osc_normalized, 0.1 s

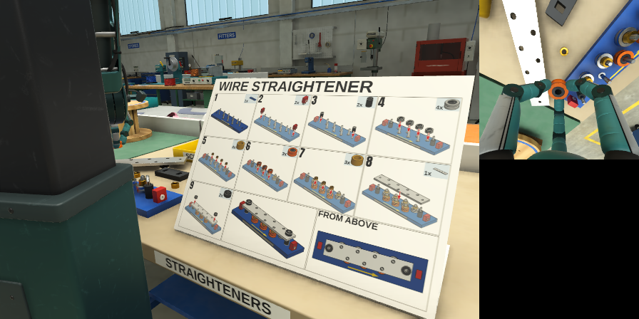R 405 239 101, 1 0 -100, -94 33 -1, 27, tips 0 -23 152, 18 11 152, -18 11 152. Base. Camera -370 -317 295, 93 24 -28, 24 -97 -5

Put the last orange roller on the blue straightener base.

[-0.138, -0.018, 0.000, 0.001, 0.000, -0.022, 0.83, 0.000, 0.000, 0.000, 0.000, 0.000, 0.000, 0.000, 0.000, 0.000, 0.000, 0.000, 0.000]
